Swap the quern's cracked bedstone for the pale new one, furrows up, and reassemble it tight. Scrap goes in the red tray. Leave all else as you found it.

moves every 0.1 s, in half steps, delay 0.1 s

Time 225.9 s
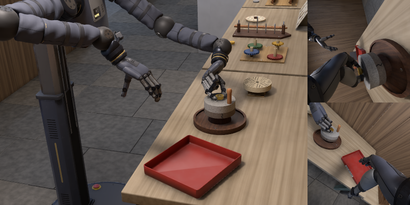C526 R480659592500600500597500476096t515488623i521606624m504606625r487607622l472604602e392583556 L550687639533558425591500541010t515470623i515433625m506456566r490460559l479460553e503648738

L494498498500484500500
L492498497500472500500m500499497l500499499
L492498497500466500500
L492498497500462500500t508454474r499499499l500499499
L495498497498462499500t509454474i510547472
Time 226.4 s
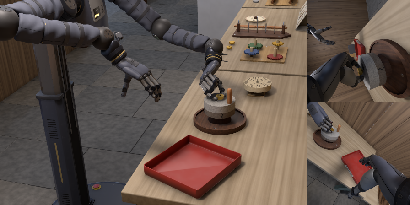C526 R480659592500600500597500476096t515488623i521606624m504606625r487607622l472604602e392583556 L549687639550558436579500562011t513471624i515434624m506455563r490459557l479459552e498653745

L493498496498462499500
L493498496498462499500
L493498496500462500500
L493498496500462500500
L494498494499462497500
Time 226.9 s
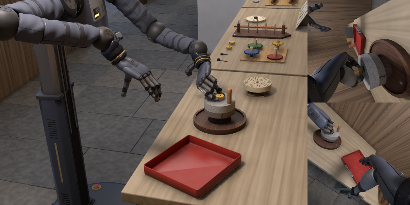C526 R480659592500600500597500476096t515488623i521606624m504606625r487607622l472604602e392583556 L549687639569558457553500585011t514471624i515434624m506455563r490458556l478459551e492658748

L494498494499462497500
L496498495500464500500
L498498496500478500500
hold
L498498499500498500500
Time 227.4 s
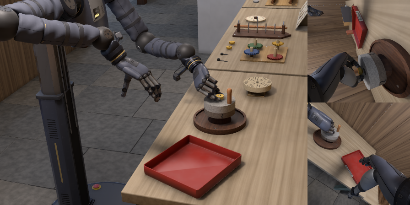C526 R480659591500600500597500476096t515488623i521606624m504606625r487607622l472604602e392583556 L549687639578557474532500595011t514470624i515434625m506455563r490458556l478459551e481666741

hold
hold
hold
hold
Lt504475491i504527490
Lt499500500i500501500
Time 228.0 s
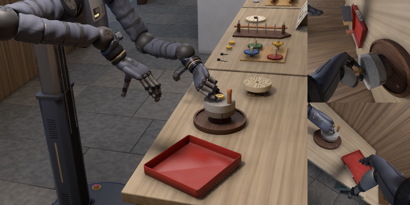C526 R480659592500600500597500476096t515488623i521606624m504606625r487607622l472604602e392583556 L549687639578558474531500595011t514471624i515434625m506455563r490458556l478459551e481666741

Lt500501500i500498500
Lt500501499i500497500
Lt500502499i500496500
hold
L492498495502506501500i500499500
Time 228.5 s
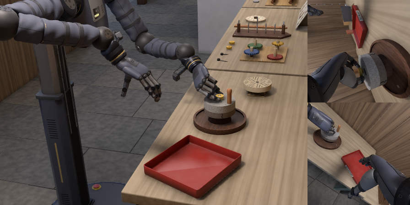C526 R480659592500600500597500476096t515488623i521606624m504606625r487607622l472604602e392583556 L549686638578558474531500595018t514475623i515429625m506455563r490458556l478459551e481666740

L478498483502518504500t500502500i500503500m500500501r500500501l500500501
L469498489503526507500t501501500m500500502
L462498511503530507500e528482538
L479498536503530507500t501492499
L518498560504530508500t500496500m500501502r500501502l500501501
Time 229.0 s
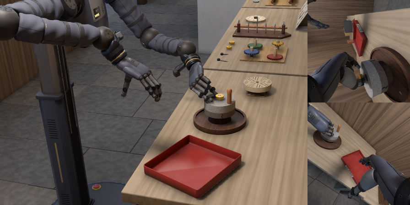C526 R480659591500600500597500476096t515488623i521606624m504606625r487607622l472604602e392583556 L542686640567562460552500586020t515478624i515432625m506455564r490458557l478459552e488661749

L545498549503524507500i500499500m500500502r500501504l501501504
L550498511t500500501m500502505l500500503
L546500480m500502505l500500503
L554498469i500502500m500500506r500500502
L537500458i500508500m500499504r500500502l500500502
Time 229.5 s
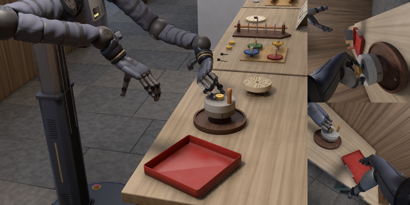C526 R479658592500600500597500476096t515488623i521606624m504606625r487607622l472604602e392583556 L552686641560564453562500579023t514477624i515421626m506457571r490459561l478460556e498653747

L497504443i500512499r500500502
L461502458i500505500r500500502
L452498497i500501500m500500501r500500502l501500501
L450498525t502497500i500499500r500500502
L447502532t507492500i500499500l501501501
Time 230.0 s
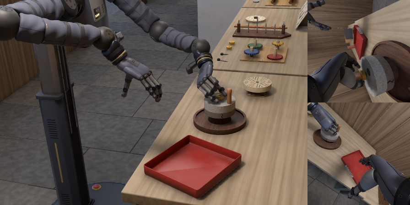C526 R480659592500600500597500476096t515488623i521606624m504606625r487607622l472604602e392583556 L545685636561564453561500580026t507484625i515431625m507456574r490459565l478460558e496655745

L467504543t510488499i500499500
L513506561t511490499
L546502547t505496499l500501501
L549500509t500501500
L543500478t498503501r500500501
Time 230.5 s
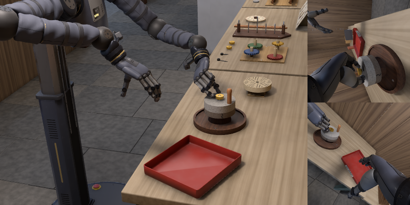C526 R480658592500600500597500476096t515488623i521606624m504606625r487607622l472604602e392583556 L548686645560564453561501579018t517474624i516426626m507456574r490459565l479461559e496654753

L551498469
L537500458i499509499
L495504442t499500500i500513499
L460504455
L450498496i500501500
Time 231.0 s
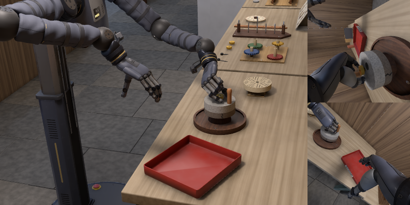C526 R480659591500600500597500476096t515488623i521606624m504606625r487607622l472604602e392583556 L551686633561564454560500580020t514479625i515432625m507456574r490459566l478461560e498653742

L449496524i500498500
L446500531t505491499
L468500538t506486499
L511498555t504487498
L541498546t501497500
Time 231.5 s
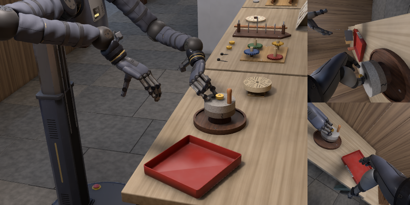C526 R479658591500600500597500476096t515488623i521606624m504606625r487607622l472604602e392583556 L544686643561564454560500580016t516474624i515430625m507456574r490459566l478461560e495655753

L548498507t499502500
L548500479
L551500469
L537500458i499509499
L495502442i500513499
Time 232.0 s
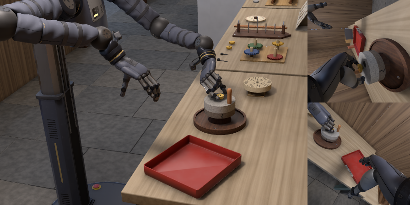C526 R479659591500600500597500476096t515488623i521606624m504606625r487607622l472604602e392583556 L554685638561564453561500579020t515476624i515426626m507456574r490459566l478461560e499651745

L457504455
L450498496i500501500
L449498524t501497500i500498500
L446500531t505491500
L466500540t506486499
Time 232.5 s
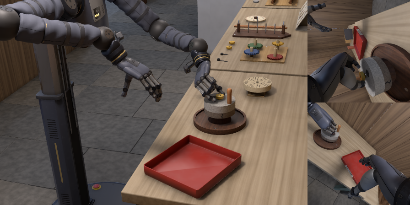C526 R480659592500600500597500476096t515488623i521606624m504606625r487607622l472604602e392583556 L544686638561564454560500580027t513485625i515430625m507456574r490459566l478461560e496655748

L511498555t504486499
L542498545t501497499
L548498507t499502500
L545502479
L551500469
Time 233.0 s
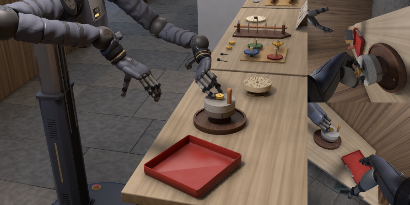C526 R479658592500600500597500476096t515488623i521606624m504606625r487607622l472604602e392583556 L549685643560564453561501579021t516475624i515422626m507456574r490459566l478461560e498652751

L535500458i499509499
L495504442i500513499
L460502455
L450496496i500501500
L447498525t501497500i500498500
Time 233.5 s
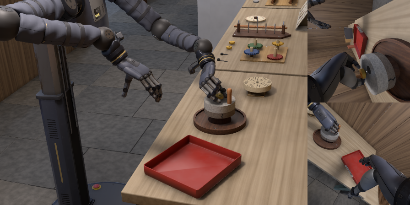C526 R480659591500600500597500476096t515488623i521606624m504606625r487607622l472604602e392583556 L549685634562564454560500580024t510484625i515432625m507456574r490459566l478461560e498653744

L446502534t505492500
L468504541t509487499
L510506557t510487499
L542500545t503496499
L548500507t499501500
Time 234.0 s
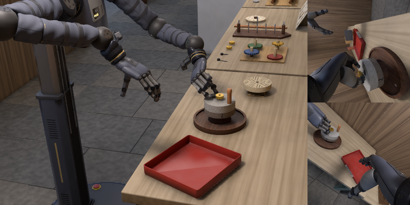C526 R480659592500600500597500476096t515488623i521606624m504606625r487607622l472604602e392583556 L546685645561564454560500580015t517473624i515430625m507456574r490459566l478461560e496653755

L545500479t498503501
L551498469
L536500456i499509500
L495504442i500513499
L460504455
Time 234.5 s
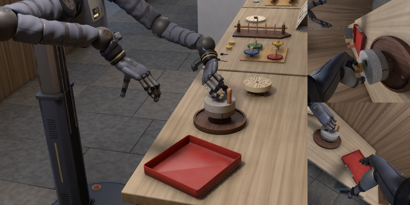C526 R480659591500600500597500476096t515488623i521606624m504606625r487607622l472604602e392583556 L553686635561564453561500579018t515477625i515430625m507456574r490459566l478461560e500651743

L452498497i500501500
L447498525i500498500
L446500531t505492499
L468500538t506487498
L511498555t504487498
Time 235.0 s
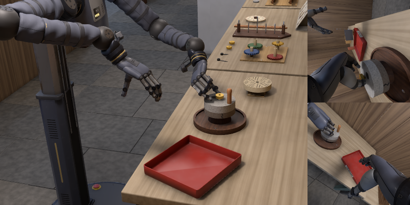C526 R480658592500600500597500476096t515488623i521606624m504606625r487607622l472604602e392583556 L542685640561564454560500580020t515478624i515430625m507456574r490459566l478461560e496654751

L533500552t501497499
L520500528t499501500
Lt498503501
L500498500
hold
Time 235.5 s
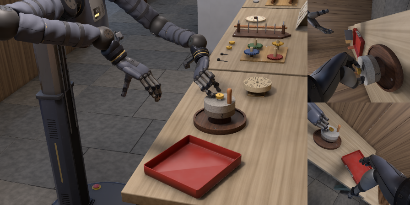C526 R480659592500600500597500476096t515488623i521606624m504606625r487607622l472604602e392583556 L546685647561564454560500580018t515477624i515430625m507456574r490459566l478461560e497653757

hold
hold
hold
hold
L516500487
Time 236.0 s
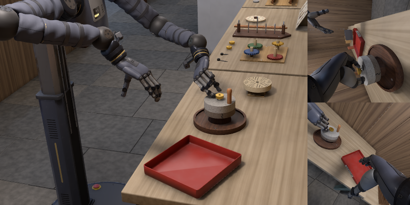C526 R480659592500600500597500476096t515488623i521606624m504606625r487607622l472604602e392583556 L546685647561564454560500580019t515477624i515430625m507456574r490459566l478461560e497653757

L535500473
L547500469
L551500466
L519502453i499510500
L472504444i500510499
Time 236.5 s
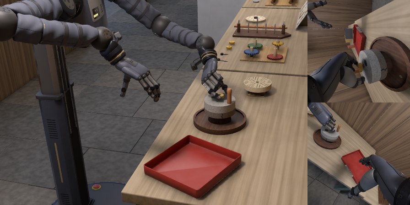C526 R480659591500600500597500476096t515488623i521606624m504606625r487607622l472604602e392583556 L554685637561564453561500579020t515477624i515428625m507456574r490459566l478461560e501650745

L450500474i500503500
L451498513i501500500
L449502531
L454504537t509490500i500499500
L492506552t511490500
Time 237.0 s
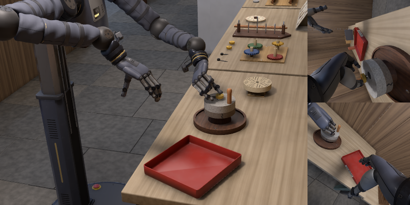C526 R480658592500600500597500476096t515488623i521606624m504606625r487607622l472604602e392583556 L542684638561564453561500580022t509480624i515430625m507456574r490459566l478461560e497654750

L531504559t511492499
L548498529t502499500
L547500490t498502500
L546500470
L549500465t498502500
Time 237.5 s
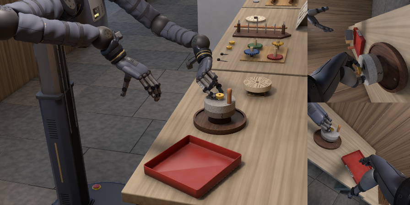C526 R479658592500600500597500476096t515488623i521606624m504606625r487607622l472604602e392583556 L550685642560564453561501579022t516476624i515420626m507456574r490459566l478461560e500651751

L517502452i500511499
L472504444i500511499
L453500474i500503500
L451496513i500499500
L447500530
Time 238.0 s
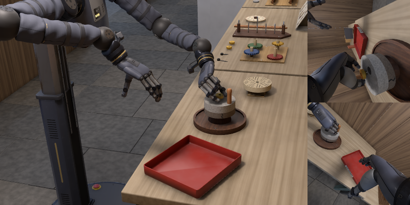C526 R480659592500600500597500476096t515488623i521606624m504606625r487607622l472604602e392583556 L548685635561564454560500580028t511486625i515431625m507456574r490459566l478461560e499652746

L454500534t505488499
L488498547t504485499
L530498556t502493499
L546500528t499500500
L547500490t499503500
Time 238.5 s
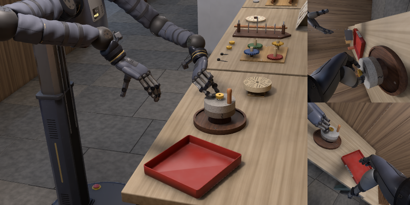C526 R480658592500600500597500476096t515488623i521606624m504606625r487607622l472604602e392583556 L547685645561564453561500580016t516474624i515429625m507456574r490459566l478461560e498651755

L547500471
L549500465
L517502452i500511499
L472504444i500511499
L453500474i500503500
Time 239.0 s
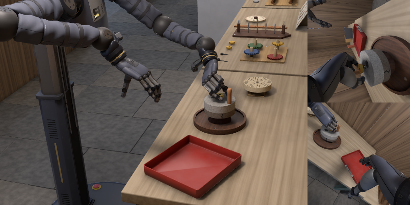C526 R480659591500600500597500476096t515488623i521606624m504606625r487607622l472604602e392583556 L551685633561564454561500580019t515477624i515431625m507456574r490459566l478461560e501650743

L451498513i500499500
L447500530t503494500
L453502536t507488500
L488500547t506485499
L530498556
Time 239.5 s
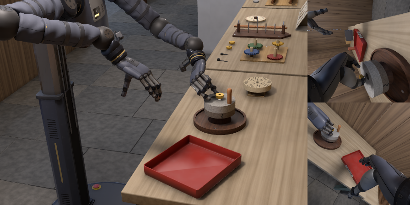C526 R480658592500600500597500476096t515488623i521606624m504606625r487607622l472604602e392583556 L543685642561564454560500580018t516476624i515430625m507456574r490459566l478461560e497653754

L546498528t499500500
L547500490
L546500470t499503500
L549500465
L517502452t500501500i500511499
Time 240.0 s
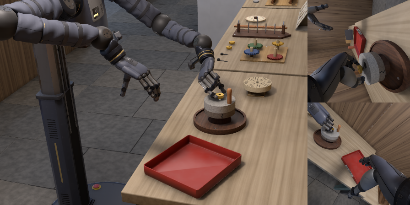C526 R479659591500600500597500476096t515488623i521606624m504606625r487607622l472604602e392583556 L554685638561564453561500579020t515477624i515426626m507456574r490459566l478461560e502649748

L474504445i500511499
L453500474i500503500
L451498513i500499500
L447498530t503493499
L452500533t505488499
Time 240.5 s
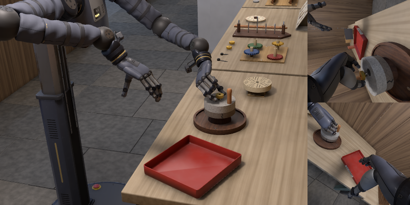C526 R480659592500600500597500476096t515488623i521606624m504606625r487607622l472604602e392583556 L545685637561564454560500580029t513487625i515431625m507456574r490459566l478461560e499652749

L489498546t504485499
L532498557t501494499
L548498529t499500500
L547500490t499503500
L546500470
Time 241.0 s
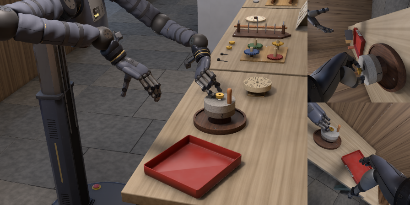C526 R480658592500600500597500476096t515488623i521606624m504606625r487607622l472604602e392583556 L549684644560564453561501579020t515475624i516425626m507456574r490459566l478461560e500650754

L546502466
L515504452i500512499
L472504444i500510499
L452502475i500503500
L451498513i500499500
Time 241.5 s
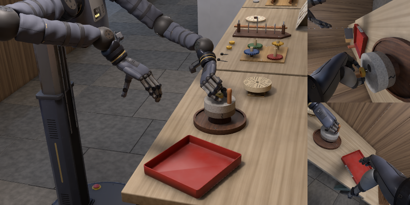C526 R480659592500600500597500476096t515488623i521606624m504606625r487607622l472604602e392583556 L550685633561564454560500580022t513482624i515432625m507456574r490459566l478461560e501649744

L448500528
L453500531t504489499i500498500
L491500547t503486499
L533500555t501494500
L548498529t499500500
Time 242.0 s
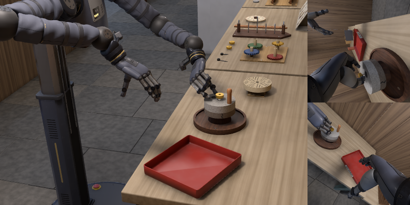C526 R480659591500600500597500476096t515488623i521606624m504606625r487607622l472604602e392583556 L545685644561564454560500580016t516474624i515430625m507456574r490459566l478461560e499651756

L543500492502500501500
L524498478508500510500t499502500
L513496480516498520500i500506500
L507498486519498522500i500509499
L503500488520500525500i500509499
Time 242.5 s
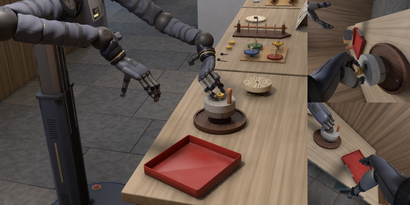C526 R480659591500600500597500476096t515488623i521606624m504606625r487607622l472604602e392583556 L550684641553575460561500579020t515476624i515426626m507456574r490459566l478461560e505646748

L500500488520500525500i500508499
L499498487519498522500i500507499
L498498492512498515500
L498498496
hold
